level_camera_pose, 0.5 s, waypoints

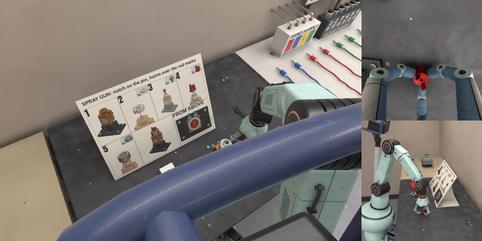R 265 765 437, 0 100 0, 99 0 13, 25, tips 0 -22 132, 17 10 133, -18 10 132. Camera 772, 2 82 57, 100 -2 0
R566691359500600500599500513025t500500500i500500500m500500500

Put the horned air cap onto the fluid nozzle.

R566684359500600500598500520009t500512493i483490488m517490488
